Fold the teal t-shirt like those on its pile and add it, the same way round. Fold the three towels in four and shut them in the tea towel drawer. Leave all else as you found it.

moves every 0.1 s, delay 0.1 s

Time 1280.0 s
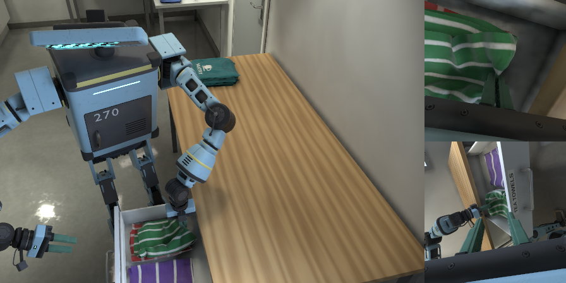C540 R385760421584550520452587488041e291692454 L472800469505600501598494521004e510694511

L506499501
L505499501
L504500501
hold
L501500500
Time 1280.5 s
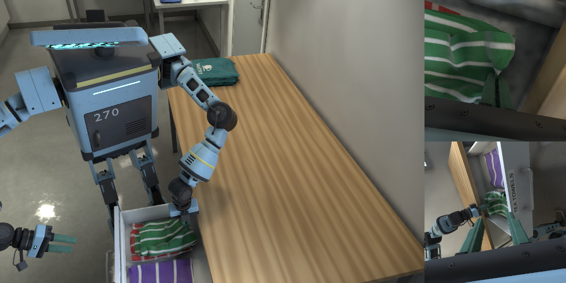C540 R385760421584550520452587488041e291692454 L475800470505600501598494521004e512694512

hold
hold
L499502499500500500506
L498503499500500501518
L498502499
hold
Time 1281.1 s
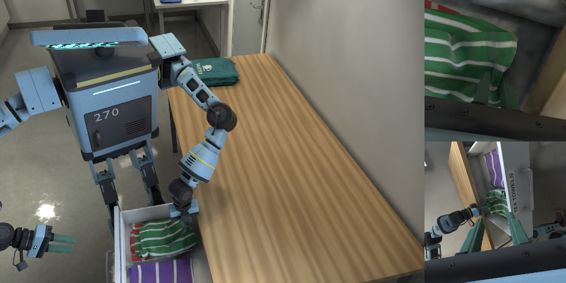C540 R385760421584550520452587488041e291692454 L474801469505600501598495521022e511694512

hold
L500501501500500500510
L500500501
L501498500
L501493500
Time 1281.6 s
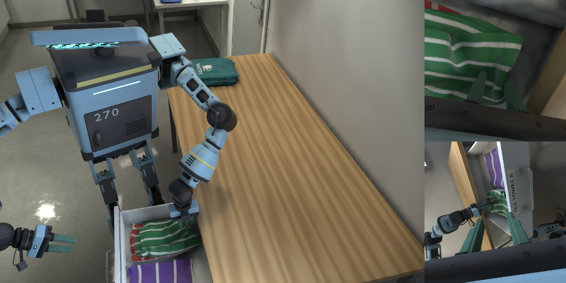C540 R385760421584550520452587488041e291692454 L474801470504600501598495521032e511695512

L501487500
L501479500
L499473500500500500507
L497469497
L495467492500500500505
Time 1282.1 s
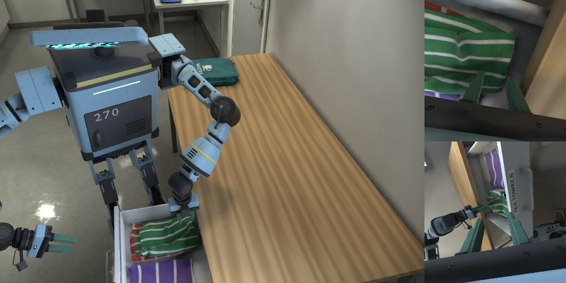C540 R385760421584550520452587488041e291692454 L475791469505600501598495521039e514689513

L493467488e499478494
L491469486500500501506e497480493
L488470484500500502500
L488471482500500502505
L487471480
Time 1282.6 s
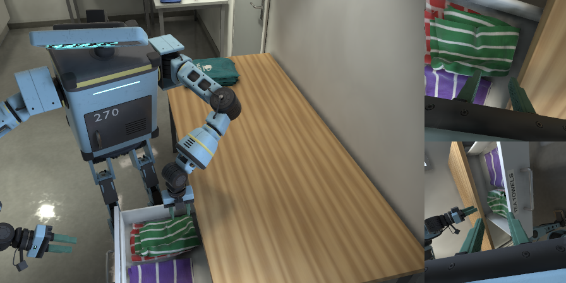C540 R385760421584550520452587488041e291692454 L470774462503600501598497521054e514679510

L487472480499500502505
L486473480
L488474481500500502500
L492484488
L498495496
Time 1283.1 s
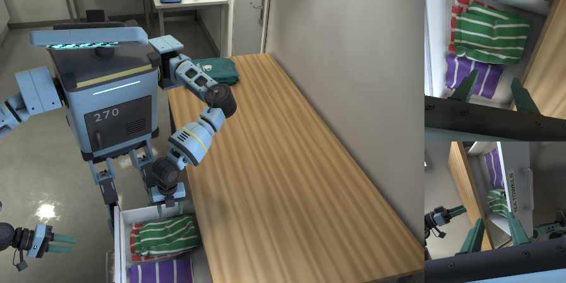C540 R385760421584550520452587488041e291692454 L463760453500600500598500521060e510673506

hold
hold
L499501500499502500500
L498503499500504500497
L497505499500506500500
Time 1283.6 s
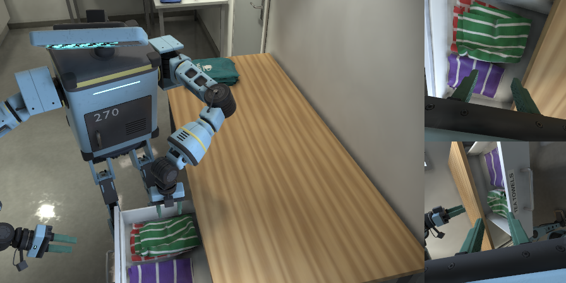C540 R385760421584550520452587488041e291692454 L462759452500600500598500520059e509672506

L495506499500508500500
L494507500500511500500
L493509500500513500495
L492511499500515500500
L491512499500516500497
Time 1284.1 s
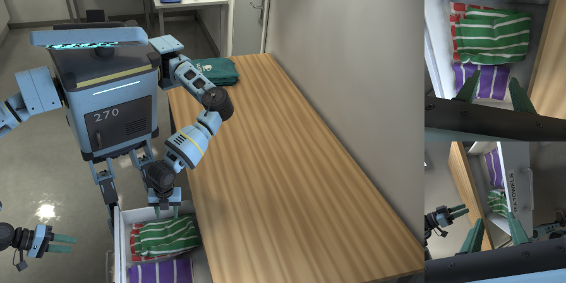C540 R385760421584550520452587488041e291692454 L460762452500600500600500503052e507675504

L491512499500517500500
L491513499500517500496e491505494
L491513499499517500500
L491512498499518500497
L491512498500518500500
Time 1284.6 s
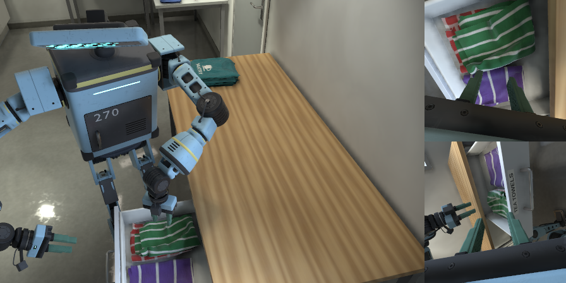C540 R385760421584550520452587488041e291692454 L454770451499600499595500469042e503678502

L491513499500517500500
L491514499500517500500
L491513499500517500495
L492514499500517500500
L492514499500517500500
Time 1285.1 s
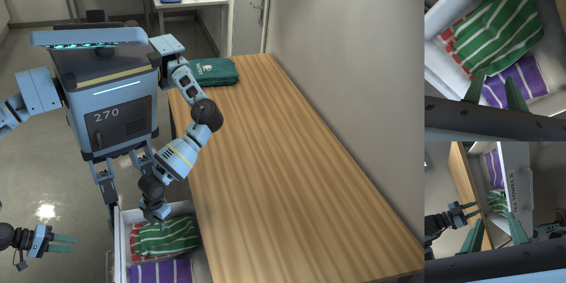C540 R385760421584550520452587488041e291692454 L449777451499600500580500440037e498684500

L492514499500517500500
L493514499500517500496
L493514499500518500500
L493515499500518500500
L493514498499517500500
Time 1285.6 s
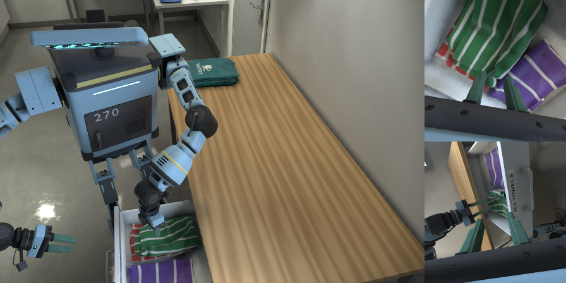C540 R385760421584550520452587488041e291692454 L446784451499600500559500419033e493689498

L493514499500517500497
L494513499500515500500
L494512499500513500500
L495509499500511500500
L496507499500510500500
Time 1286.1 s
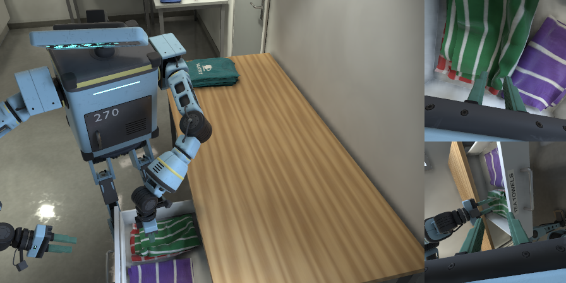C540 R385760421584550520452587488041e291692454 L442791450499600500533500405030e488695498

L497506500500507500500
L499504500500505500500
L499502500
hold
hold
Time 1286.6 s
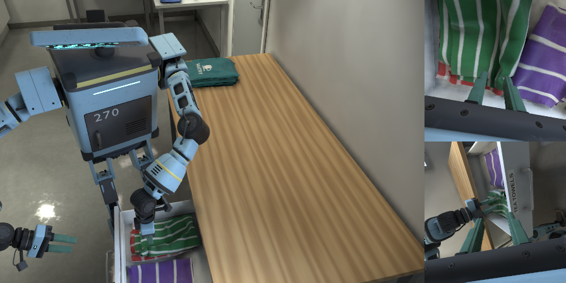C540 R385760421584550520452587488041e291692454 L441794450499600500521500402030e485697498

hold
L500502500
L500505500
L500509500
L500511500
L499514499
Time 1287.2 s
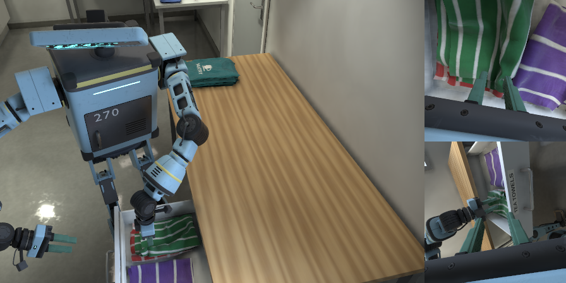C540 R385760421584550520452587488041e291692454 L441797450499600500521501402030e484698498

L498515499499500499500
L498517500
L499516499
L500515499
L500512499
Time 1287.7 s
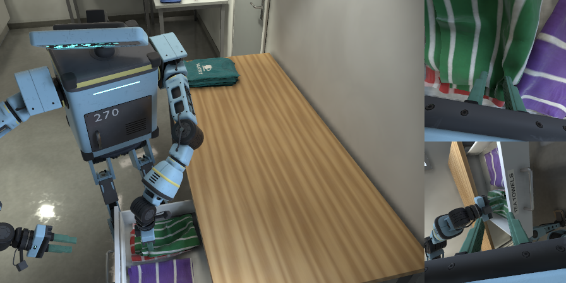C540 R385760421584550520452587488041e291692454 L440805450500600500521500402030e480704499

L500509500
L499507500e496509504
Le498507504
hold
hold
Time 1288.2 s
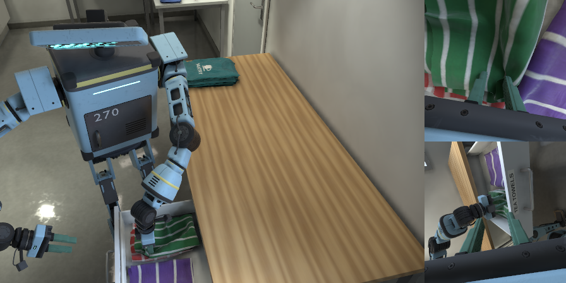C540 R385760421584550520452587488041e291692454 L440809449500600500521500402030e477709501

hold
L500501500
L500502500
L500503500
L500503500
L500503500
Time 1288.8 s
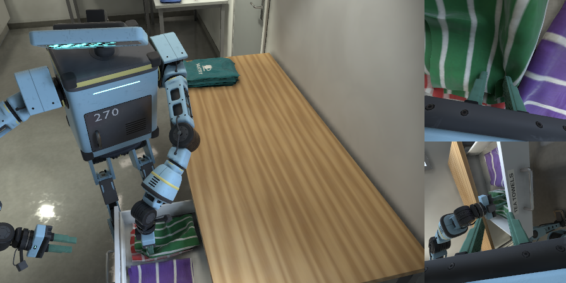C540 R385760421584550520452587488041e291692454 L440810450500600500521500402030e477709501

L500503500
L500503500
L500503500501499500497
L500504500
L500504500500500500500
